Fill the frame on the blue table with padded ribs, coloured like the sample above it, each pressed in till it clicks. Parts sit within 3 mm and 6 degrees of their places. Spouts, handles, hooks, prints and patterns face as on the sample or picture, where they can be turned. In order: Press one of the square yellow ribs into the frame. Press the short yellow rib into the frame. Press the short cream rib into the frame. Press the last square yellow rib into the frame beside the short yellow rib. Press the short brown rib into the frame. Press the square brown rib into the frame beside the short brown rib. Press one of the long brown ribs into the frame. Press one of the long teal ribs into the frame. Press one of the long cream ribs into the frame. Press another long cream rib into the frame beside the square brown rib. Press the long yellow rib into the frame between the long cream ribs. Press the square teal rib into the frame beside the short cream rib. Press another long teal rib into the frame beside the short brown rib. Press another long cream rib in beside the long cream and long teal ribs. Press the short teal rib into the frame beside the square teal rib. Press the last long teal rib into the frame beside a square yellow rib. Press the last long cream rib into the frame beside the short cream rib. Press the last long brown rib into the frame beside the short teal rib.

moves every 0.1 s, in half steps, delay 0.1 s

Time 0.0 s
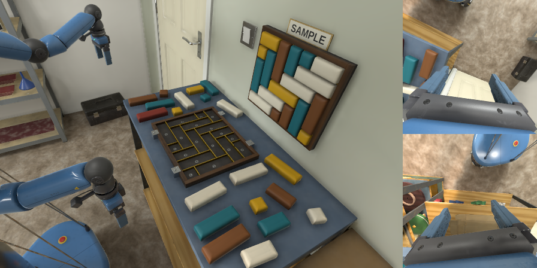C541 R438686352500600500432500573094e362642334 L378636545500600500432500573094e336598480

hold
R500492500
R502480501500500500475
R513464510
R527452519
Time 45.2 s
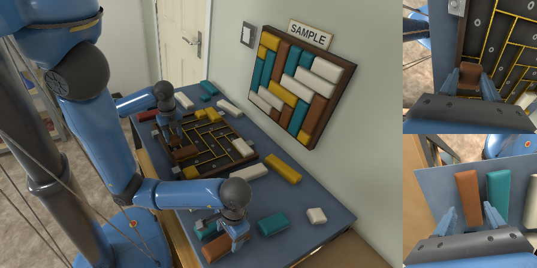C541 R532674328503600499447503584063e457642348 L481668429512599497587491548047e403642445

R500528500 L502534501502500513500
R500516500500500500460 L500526500502500510500
R500506500500500500460 L500520500501500507500
R497500501500500500460 L498516499502500505500
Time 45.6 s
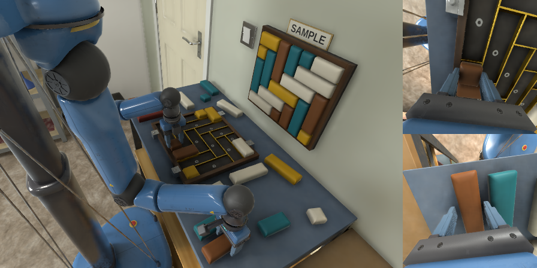C541 R532680328500600500447500584063e457642348 L482675430502600499588498547047e406642445

L498514499
R500500500500500500460 L497512501
R500500500500500500460 L497520501
R500500500500500500490 L495530502
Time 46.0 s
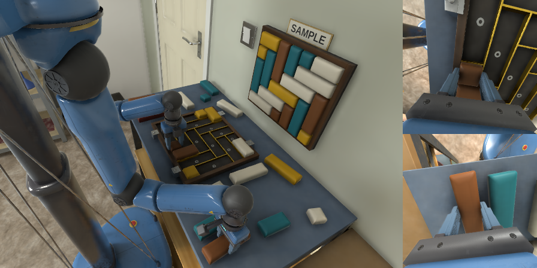C541 R532680328500600500446500584048e457642348 L481677430500600500588500547047e407642445

R502500501500500500490 L493534501
R502500501500500500490 L495534502500500500510
L497518501
L500502500
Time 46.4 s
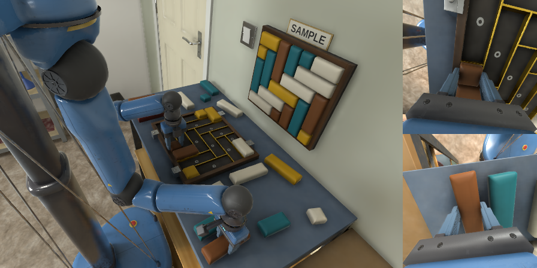C541 R531680328500600500446500584048e457641348 L482677430501600500588499547048e406642445

L500498500
hold
hold
hold
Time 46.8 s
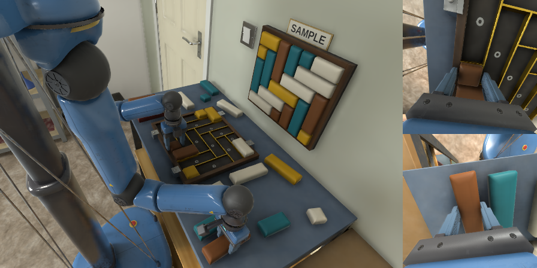C541 R532680328500600500446500584048e457642348 L482677430500600500588500547058e406642445

hold
hold
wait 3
R499500502
hold
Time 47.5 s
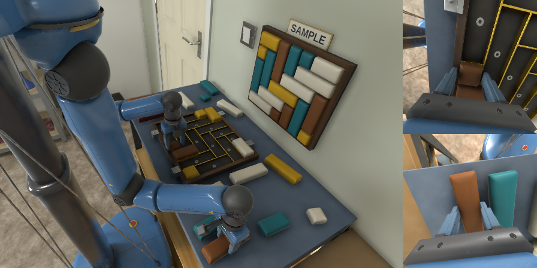C541 R532680328500600500446500584048e457642348 L482677430500600500588500547058e406642445

hold
hold
R500490500 L500494500
R500480500 L499486502499500497500
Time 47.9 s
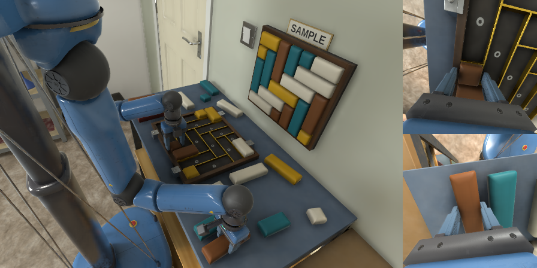C541 R531680328500600500446500584048e457642348 L482677430500600500588500547058e406642445

R500460500497500492500 L497478505499496493500
R497444505497500485500 L494472512498488490503
R493438517497500480500 L488476532497478492500
R493442530498500478500 L480486551498470495500
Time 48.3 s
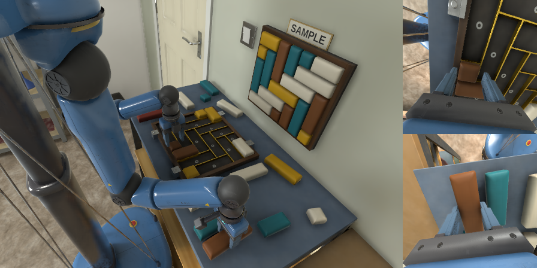C541 R531671329508600498447506584048e456642349 L481672432506600499585495553058e405642445

R492464550502502488500 L477492565500466496500
R493486564505502496500 L474498575501464498500
R494498571505500498500 L475500577502462501500
R493500573507500499500 L475500577502462501500
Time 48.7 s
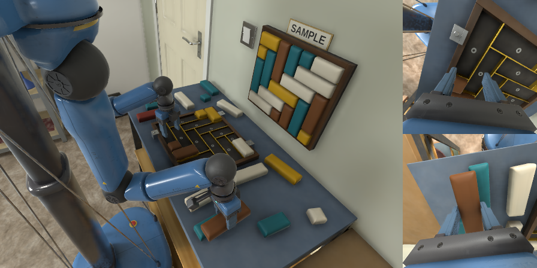C541 R529664343516599500448509585048e449642351 L475670449508600501565494576061e396642446

R493500573509502500500 L474500576502464501500
R492500575508502502500 L473498578503464499500
R491498577506500501500 L473498578501464498500
R492498575506500501500 L473500578500464500500
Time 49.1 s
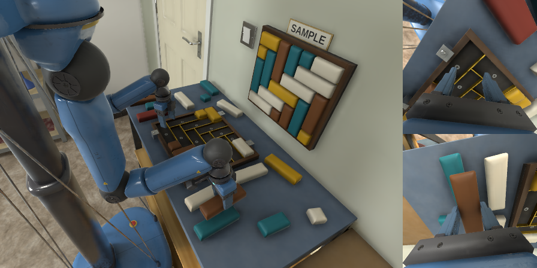C541 R528664357516599504449505586048e448642351 L470670464508600503545493589061e394642446

R492500575506502501500 L473500578502462501500
R494500576505502503500 L474500579502462501500
R494500576 L475500577500464500500
R494500576504500502500 L475498577500464500500
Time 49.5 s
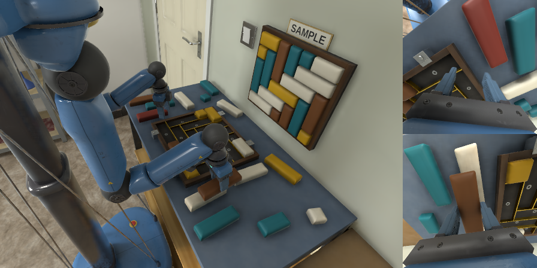C541 R527664374515599507450501587048e449642351 L464670481507600505518494598061e394642444

R492500575504502502500 L474498579500464500500
R492500575504502502500 L474498579501464498500
R491500577 L473498578501464498500
R492498575501500503500 L474500576500464500500
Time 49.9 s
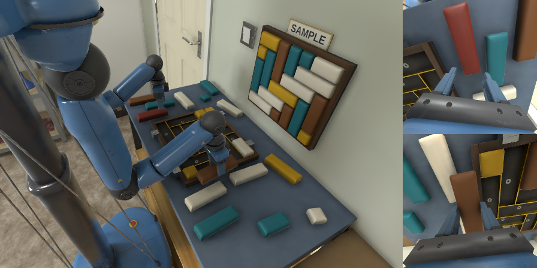C541 R525664393514599508451499587048e454642354 L457670500506600506487495599061e399642447

R494500567501502503500 L478502568497464501500
R495500556501502503500 L482504556497466501500
R497500537 L487502538498474499500
R499500520 L493500521500484500500
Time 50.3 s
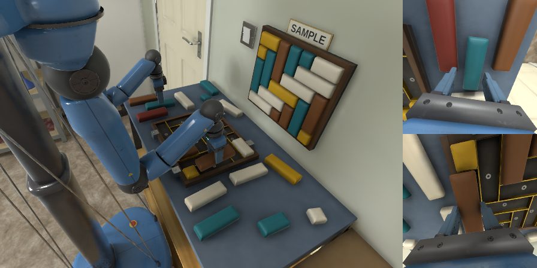C541 R524664406512599508452499588048e458641358 L453671513505600505463497593061e403642452

L496500507
L498498499500498500500
hold
hold
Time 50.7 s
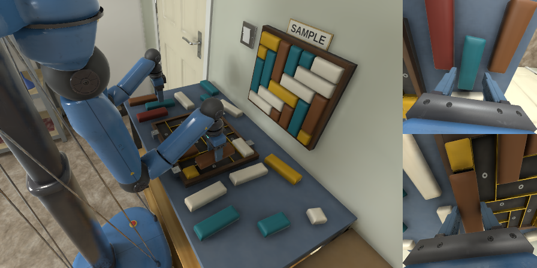C541 R524664406512599508452498588048e459641359 L453671514505600505460497591061e403642453

R499508502498500504500 L501514503498500504500
R501520503496500507500 L501528503495500506500
R502532501493500510500 L501538503492502507500
R502538501491500513500 L499540502
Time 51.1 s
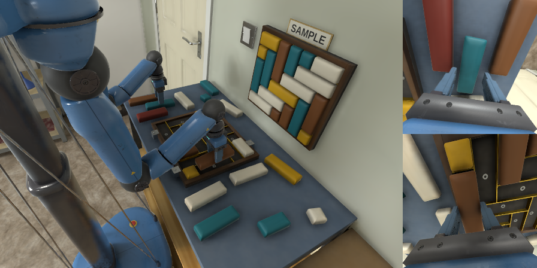C541 R524667407508599506452498588048e460641359 L453675514502600502460498592061e404642454

R502536501492500511500 L500528500497500501500
R502528501493500510500 L499516497499500502460
R500522500 L498506499500500500460
R498518499 L498502499500500500460
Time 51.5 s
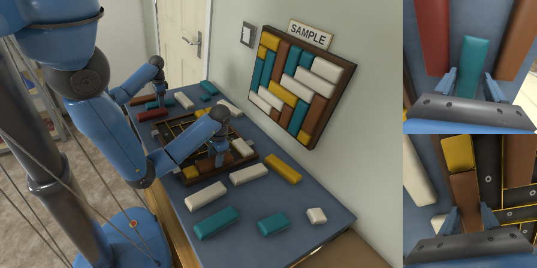C541 R524675407500600500452500588048e463640362 L453680514500600500460500592061e404642454

R498518499
R500516500 L502500501500500500460
R498522499 L502500501500500500490
R496532498 L500500500500500500490
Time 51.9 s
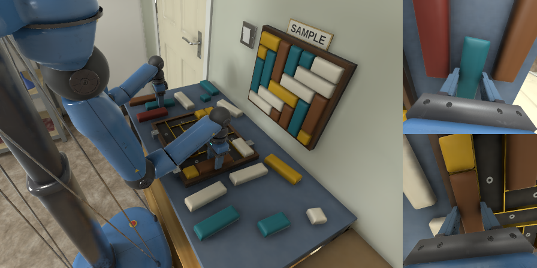C541 R524677407500600500452500588048e463640362 L453680514500600500460500592048e404642454

R495536497 L502500501500500500490
R495534497499500502510
R496518498
R500502500
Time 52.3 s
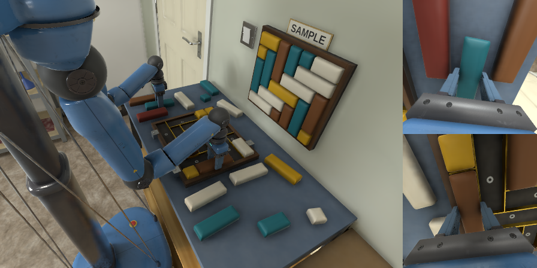C541 R524677407501600501452500588048e462640361 L452680514500600500460500592048e404641454

R502496501
hold
hold
hold
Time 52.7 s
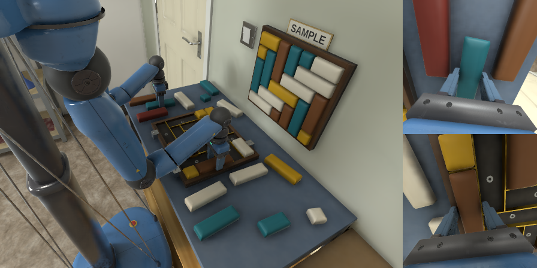C541 R525677407500600500452500588058e463640362 L453680514500600500460500592048e404642454

hold
hold
hold
R500494500 L500490500
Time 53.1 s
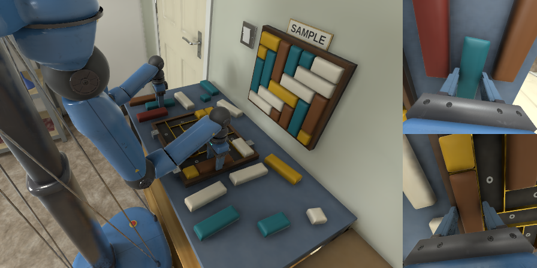C541 R524677407500600500452500588058e463640362 L453680514500600500460500592048e404642454

R500486500501500498500 L498478499
R503478499505502496500 L499460497506500497500
R511472497505502494512 L501444494512500490500
R524476492503502495500 L512436481515498485500
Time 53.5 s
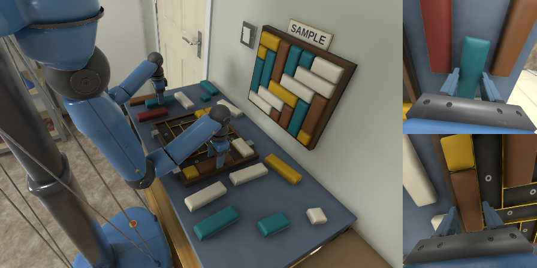C541 R525673407502600502453499588058e463640361 L453674514502600504460498592048e404642454

R540484487 L526442468513498484500
R555494486499502502500 L544466451504498488500
R564498486498502504500 L557490438497496494500
R566498485496502503500 L567500429494496495500
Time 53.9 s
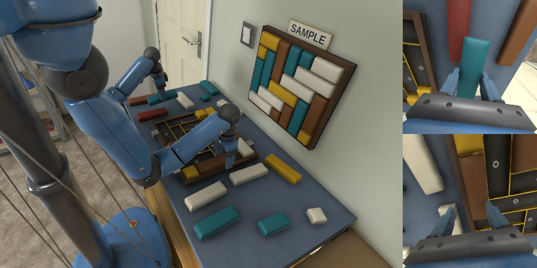C541 R536670404502600502454499589070e471638364 L462664503512599510458496590048e402642450

R567498483495502504500 L570502426493496496500
R566498482498504504500 L569502423495496497500
R563496483 L568500425495496497500
R556500484 L561500430495496497500
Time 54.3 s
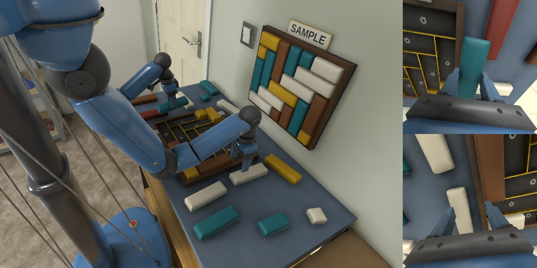C541 R551670400499600500456499590070e482634367 L477664487514599507455500589048e405642450

R548502487499502497500 L553500442496496500500
R531502492 L536500460
R518502496500502500500 L520500479
L508500493
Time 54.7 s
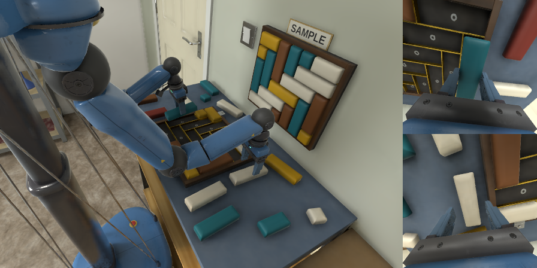C541 R559671398500600500457500590070e487632368 L485664478513599505453502588048e409641451

R500498500 L501500498
hold
hold
R500512500 L500508500498498504500
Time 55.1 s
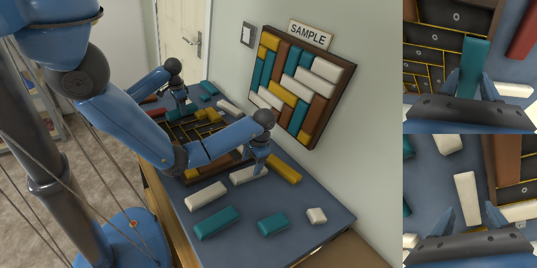C541 R559671398500600500457500590070e488631368 L486664478514599505453502588048e410641451

R501528498 L499520502496498507500
R501538498 L501532503496500512500
R500538500501500498500 L502538501495500513500
R500528500 L502534501495500513500
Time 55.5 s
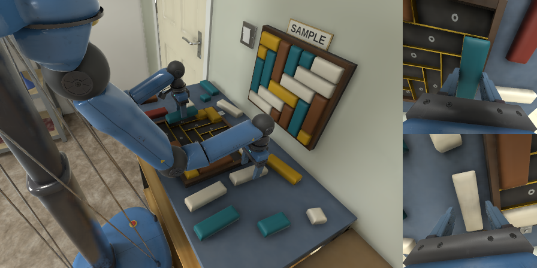C541 R559678398500600500457500590070e486632367 L486671478506600502452501588048e412641451

R498516499500500500460 L500528500496500512500
R498506499500500500460 L500524500
R500500500500500500460 L500518500499500502500
R500498500 L498514499
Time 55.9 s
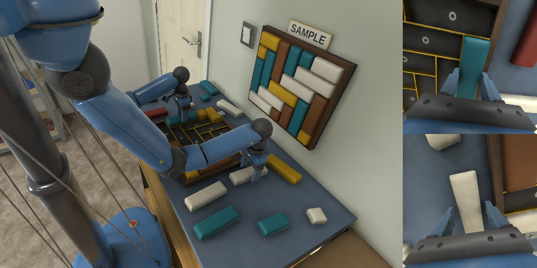C541 R559680398500600500457500590070e486632367 L486676478500600500452500588048e414641452

L498512499
R500500500500500500460 L496522498
R500500500500500500490 L495532497
R502500501500500500490 L494536499
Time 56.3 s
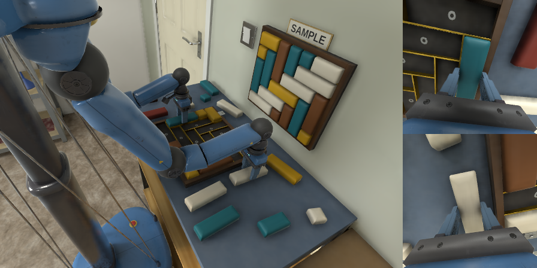C541 R559680397500600500457500590048e486632367 L486677478500600501452500588048e414641452

R503502504500500500490 L494534499499500502510
L496518500
L500502500
L500498500
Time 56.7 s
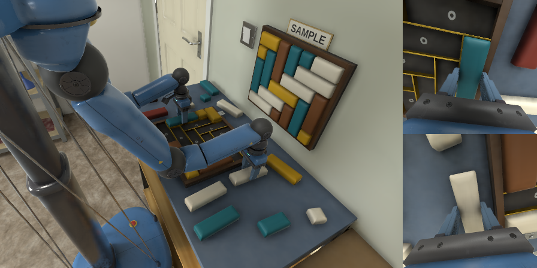C541 R559680397500600500457500590048e486632367 L486678478500600500452500588056e413641452

R500500500
hold
hold
hold
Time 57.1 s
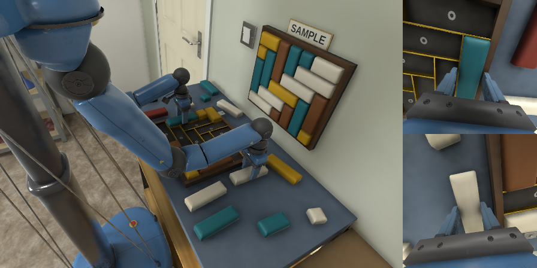C541 R559680398500600500457500590048e486632367 L486677478500600500452500588058e414641452

hold
hold
hold
R500492500 L500494500
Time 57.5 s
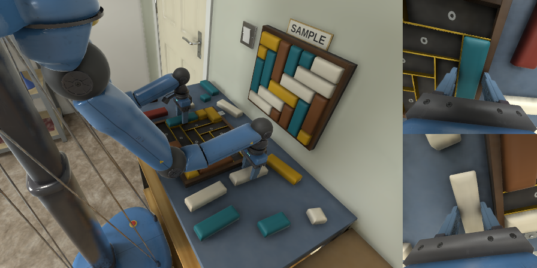C541 R559680398500600500457500590048e486632367 L486677478500600500452500588058e414641452

R500480500 L500486500
R500464500 L501476503500504496500
R497452501500504500500 L499472506503510490513
R492448507500512500500 L498476517504520493500
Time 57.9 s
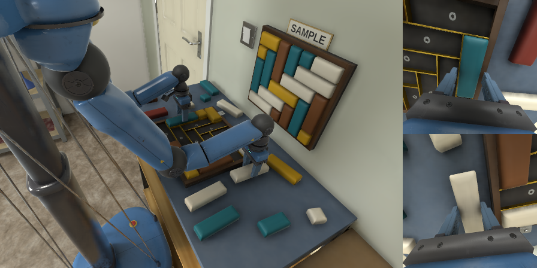C541 R559675398500600501458500591048e486632367 L486673478502600501454501589058e414641452

R486452513500522500500 L498484526505528496500
R480468521500530500500 L499492533503532499500
R474486529500534500500 L498498539502534501500
R471500534500534500500 L499500540501534503500
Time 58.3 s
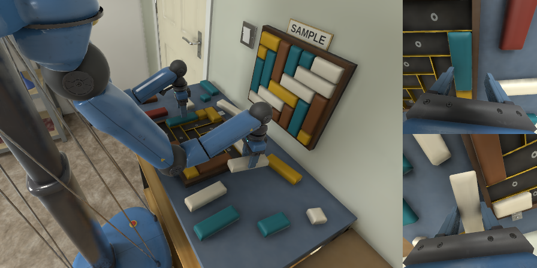C541 R555666402501600500478500598048e486632369 L486670486506600502478499597071e415640454

R468506535500534500500 L499500540503532504500
R467504533502536501500 L499500540504532502500
R469502533502536501500 L499500540502534501500
R468500535502534501500 L498500539501534503500
